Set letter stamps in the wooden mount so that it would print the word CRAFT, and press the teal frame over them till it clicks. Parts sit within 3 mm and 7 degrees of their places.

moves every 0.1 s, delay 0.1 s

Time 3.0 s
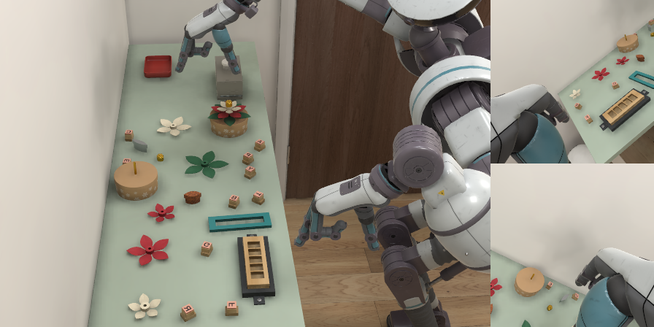C537 R482700605501600500400501504083t521486652i522625654m509554593e531667716 L553718474500600501600500496083t521514652i522374654m508446593e661741459

B494525541
B495518531
B497512521
hold
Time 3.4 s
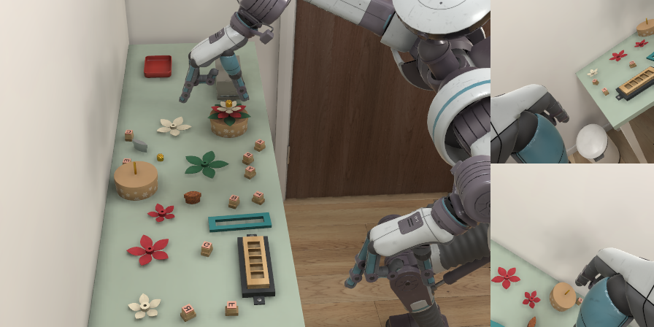C537 R487700580500600500400501495083t521486652i522625654m509554593e526667697 L569719456500600501600500505083t521514652i522374654m508446593e676741452

hold
hold
hold
hold
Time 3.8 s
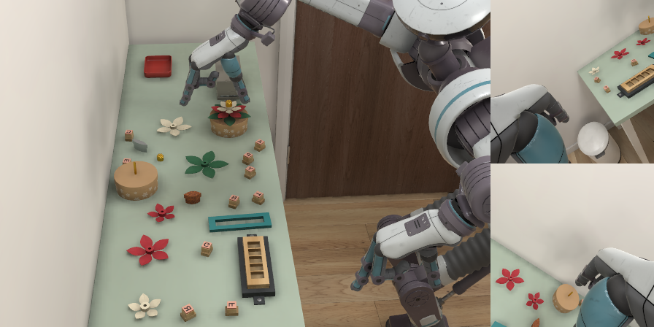C537 R486700580501600500400501494083t521486652i522625654m509554593e525667694 L570718456500600500600500506083t521514652i522374654m508446593e679741451

hold
R502505504500498500500t500503501i499496501 L498503504500501500500t500497501i499504501
R504512511500496500500t500506501i499493500 L494505511500502500500t500494501i499507500
R508522522500493500500t500510501i500490500 L489509522500503500500t500490501i500510500
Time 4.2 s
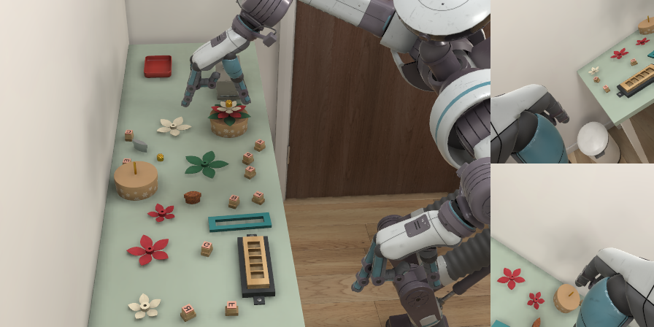C537 R488702581500600500400500491078t522489653i521621655m509554593e525669697 L570719457500600501600500504078t522511653i521379655m508446593e679741451

R512530531500490500500t500511500i500491499 L485513532500504500500t500489500i500509499
R518536541500485500500t500511500i500491499e513528555 L480517542500506500500t500489500i500509500
R521539548500482500500t500510500i500491500e520533565 L476517550500508500500t500490500i500509500
R523539552500481499500t500510500i500490500e527535570 L474517554500508500500t500489500i500510500
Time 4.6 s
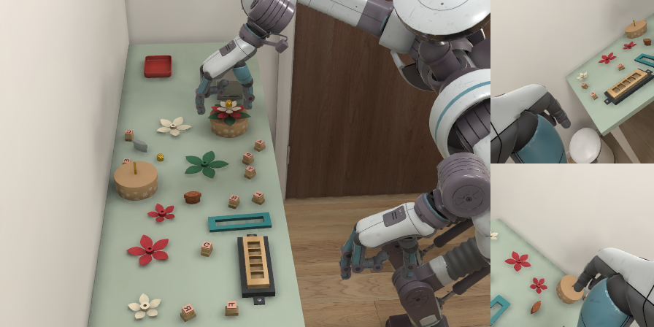C537 R493714594499600500403500475061t522501653i521610654m509554593e527677711 L563725471501600500600499498061t522499653i521390655m508446593e678740451

R524540554500481499500t500511500i500489500 L473518555500508501500t500489500i500511500
R524540554500480499500t500512500i500489500 L472518554501509501500t500489500i500511500
R524540553500480499500t499511500i500489500e548532566 L473517554501509501500t500489500i501511500
R523540552500481499500t500511500i501489500 L473517555501509501500t500489500i501511500
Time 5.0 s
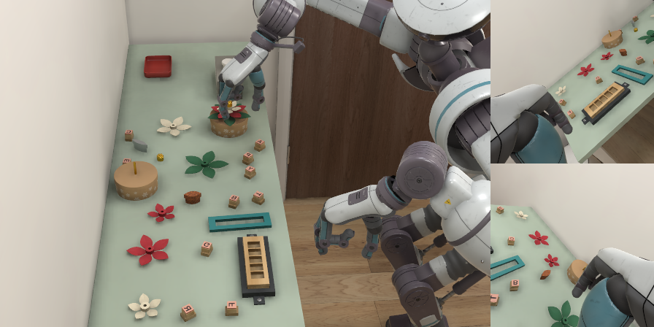C537 R503731616499600500414500449041t522514653i521597654m509554593e540692739 L552732493501600500599499486041t522486653i521403655m508446593e670733447

R522539550500482499500t500510500i501489500 L473518555500508501500t500490500i501511500
R518540542500484499500t500509500i500496500 L473518555500508501500t500491500i500505500
R513540533499488499500t500509500i500496500 L473518555501509501500t500491500i500504500
R509538521500492499500t500501500i500497500m500500499 L472518555501509501500t500499500i500504500m500499499
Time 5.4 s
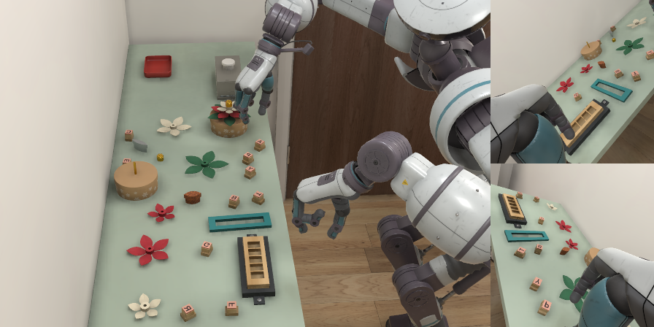C537 R512749636499600500430499429022t521527653i522587655m509554593e566706764 L540741519501600499596499473022t521473653i523413655m508446593e651715441

R505535512500496499500i500499500m500501500e516511510 L472518555501508501500i500502500m500499500
R502526505500498499500t500501500i500499500m500501500 L472518556501508501500t500499500
R500516501t500501500m500500501 L473518556501509501500t500499500i500501500e437458507
R499507500t500505499i500496499m500500499 L473518556501509501500t500495499i500505499m500500498e433463513
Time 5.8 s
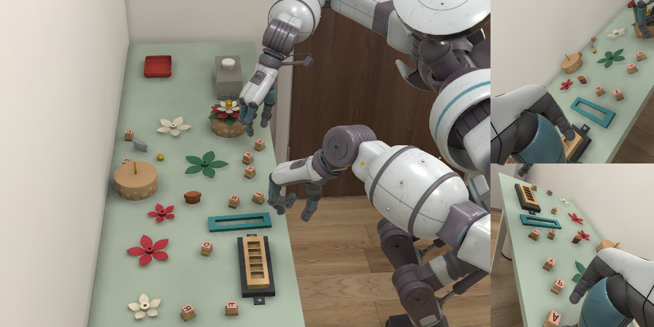C537 R514760639500600500433500426021t521528653i523585655m509555593e570710767 L529748541501600499592499462021t522472653i523416655m508445593e626695442

Rt500501500i500499500m500499500 L473518556501509501500t500499500i499500500m500501500e431469518
Rt500501500 L472517555501508501500t500499500i500499500
Rt500503500i500498500m500500499 L474517553501508501500t500497500i500502500m500500499
Rt500501500i500501500m500501500 L477517547501507501500t500498500i500499500m500499500
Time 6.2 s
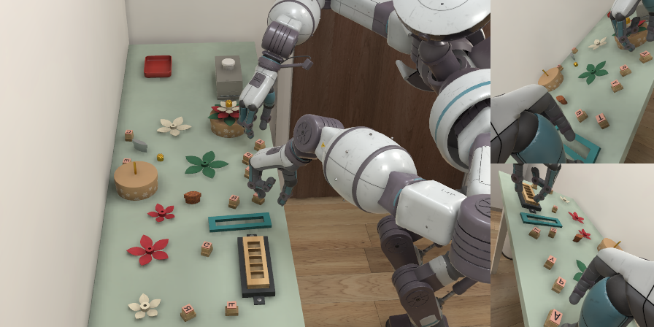C537 R514761639500600500433500426018t521530653i523583655m509554592e570710767 L519756563501600499587499451018t522470653i523417655m508446592e597682451

Rt500501500i500499500 L482515539501506501500
Ri500502500m500500501 L487511526501504501500m500500501e470499515
L491507516
L495503507501501501500
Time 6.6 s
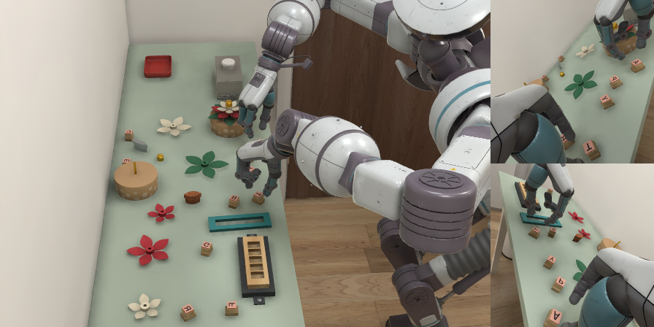C537 R514761639500600500433500426018t521531653i523584654m509554593e570710767 L513761575501600499584499446017t522468653i523416655m508445593e582680459

hold
hold
hold
hold
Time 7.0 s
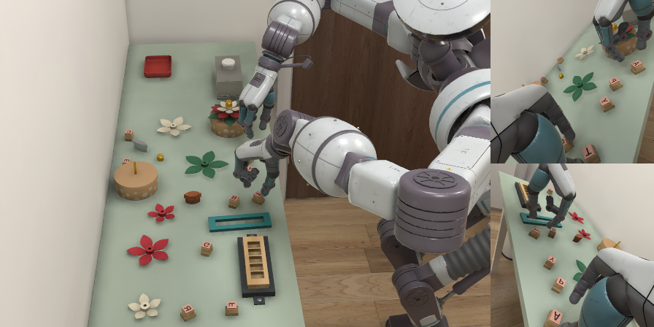C537 R514761639500600500433500426018t521531653i523584654m509554593e570710767 L512761576500600500584500445017t522468653i523416655m508446593e582680460

hold
R500500501 L499500500
hold
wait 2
L502503503500499500500
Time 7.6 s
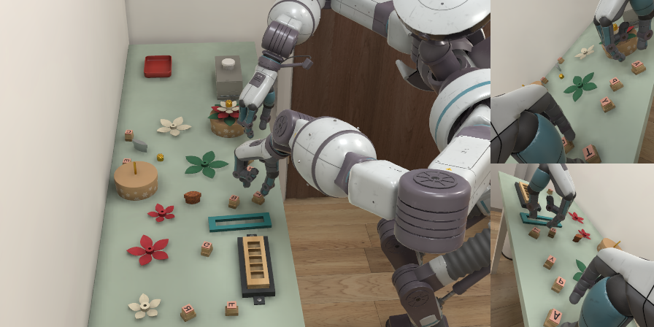C537 R514761640500600500433500426018t521531653i523584654m509554593e570710767 L512761576500600500584500445017t522468653i523416655m508446593e582680460

L505507505
L506511506500499500500
L504514505
L503515503
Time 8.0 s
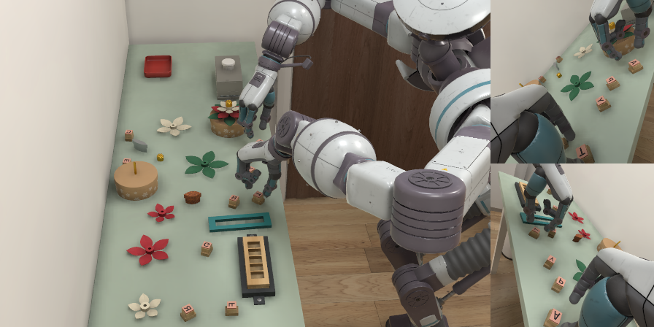C537 R514761640500600500433500426018t521531653i523584654m509554593e570710767 L514765578500600500584500446017t522468653i523416655m508446593e580681460

L501514502t500499500i500501500
L500509501t499495500i500505500
L500505500t499492500
Lt500496500i501505500
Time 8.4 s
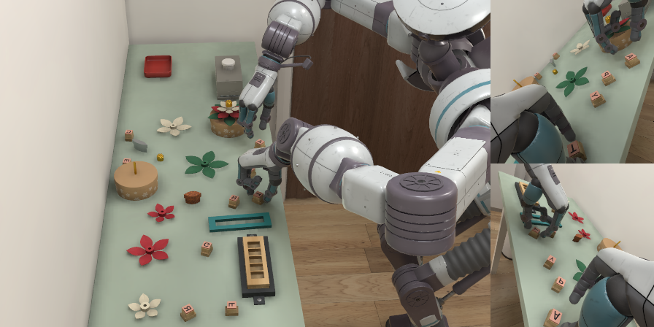C537 R514761639500600500433500426018t521531653i523584654m509554593e570710767 L514769579500600500584500446013t521466653i523419655m508446593e578683461

Lt500496500i500505500
L500500500t500497500i500505500
hold
L500499500t500499499i500502499
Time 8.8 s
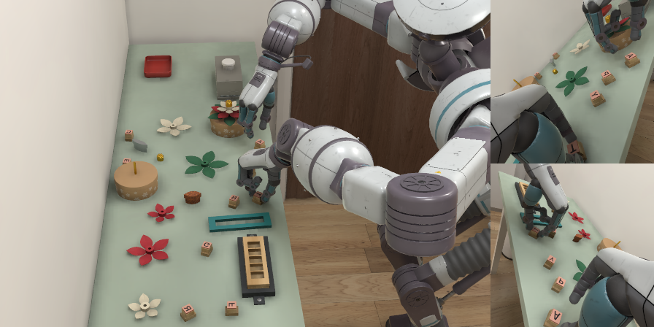C537 R514761639500600500433500426018t521531653i523584654m509554593e570710767 L514770579500600500584500446006t521461653i523423655m508446593e578683461

L500494500t501496498i501505498m500500497
L500487498500502500500m500501496
R500500500 L500475493500507500500t501494499i501505499e516492492
L500467487500513500500m500500496e524489489
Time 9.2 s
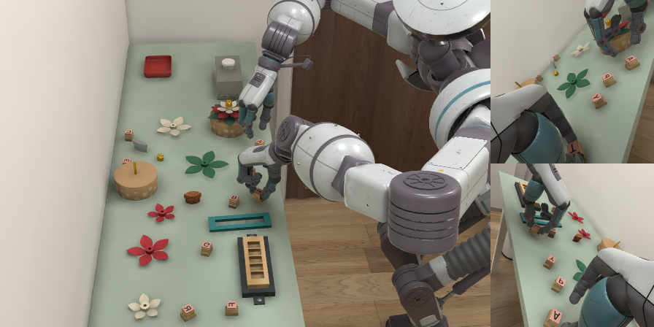C537 R514761640500600500433500426018t521531653i523584654m509554593e570710767 L514764577500600500582500443005t521461652i524425654m508446589e581681460

L500471481500518500500m500500496e527481491
L500479478500522500500m500500496e526485491
L499486476500523500500t500496499m500500496e523499489
L498493475500525499500e516512489
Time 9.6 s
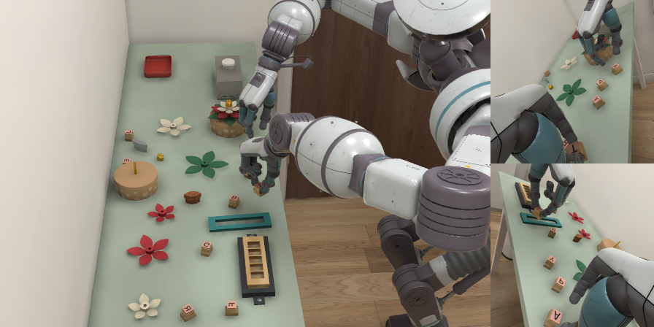C537 R514761640500600500433500426018t521531653i523584654m509554593e570710767 L515755569499600500562500422005t521461653i524424655m508446584e592676455

L498499474500526499500m500499497e510520490
L499502473500527499500
L500502470500529499500
L500502468500532500500
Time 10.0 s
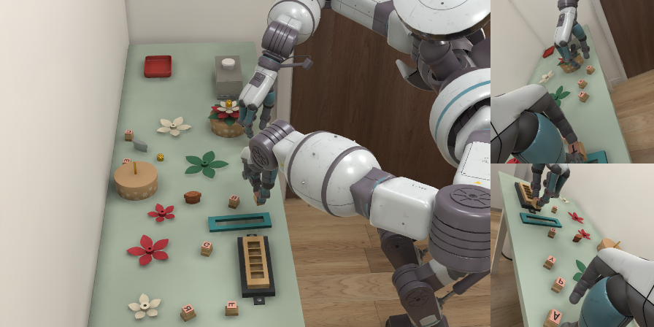C537 R514761639500600500433500426018t521531653i523584654m509554593e570710767 L514754560500600500533501406005t521461653i524425655m508445582e595682452

L499503466499535500500
L499504464499537499500
L499503463499538499500
L499503463499538499500e481505508
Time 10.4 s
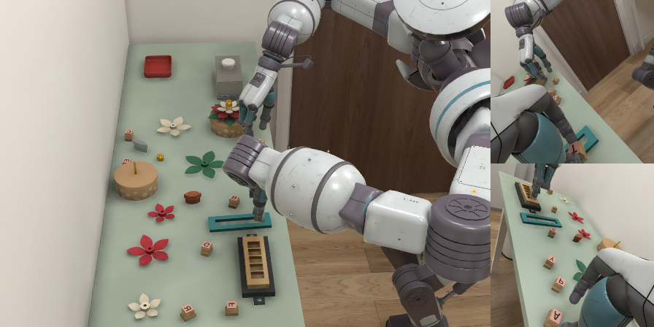C537 R514761639500600500433500426018t521531653i523584654m509554593e570710767 L514755545499600501484501401005t521461653i524425655m508445582e594688452

L499503464498538499500e478504510
L499503464498538499500
L499503464498538499500
L499503463498538499500
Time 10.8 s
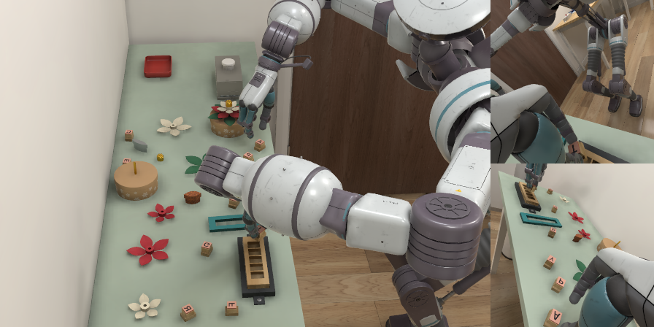C537 R514761639500600500433500426018t521531653i523584654m509554593e570710767 L514756529499600502430501428005t521461653i524425655m508445582e586689455

L500503463497538499500
L500503464497536500500
L499502469498532500500t501495499m500500499
L499502474498527499500e492489507
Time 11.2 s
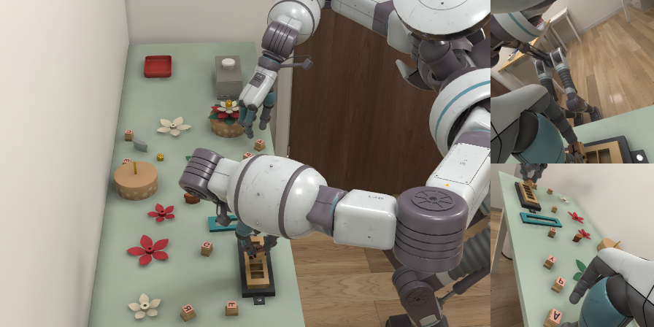C537 R514761639500600500433500426018t521531653i523584654m509554593e570710767 L513756514499600502404500471005t521461653i524425655m508445581e581688458

L500502482498519499500e495486506
L500501489498512500500e496488505
hold
R500500500 L500500498498502500500
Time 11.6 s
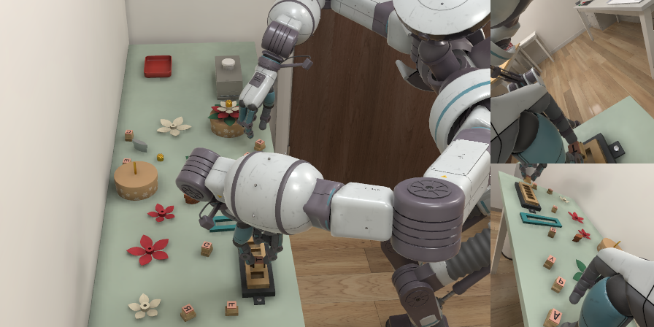C537 R514761640500600500433500426018t521531653i523584654m509554593e570710767 L513757509500600501401500490005t521461653i524425655m508445581e580684459

hold
L500500500
hold
hold
L499503500500498500500
